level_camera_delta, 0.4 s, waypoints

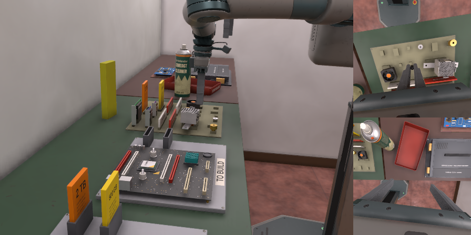R 247 141 1634, 0 100 0, 27 0 96, 128. L 98 346 1203, 0 100 0, -14 0 -99, 12. Base. Camera 411, 1 33 95, 100 -3 0

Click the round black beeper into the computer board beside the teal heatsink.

R500500500 L489468413500500500489 B500500500
